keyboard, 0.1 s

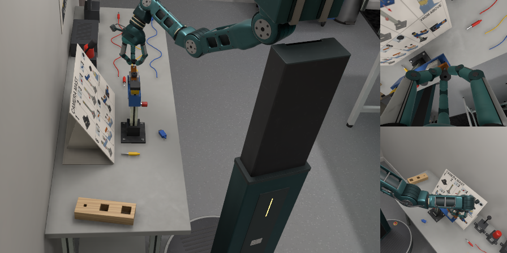R -101 1113 1564, 1 100 -3, 81 1 59, 19, tips 0 -14 152, 16 9 151, -18 10 152. Base. Camera 1360, 8 68 73, 99 -12 0

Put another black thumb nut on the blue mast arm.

> f1 x14
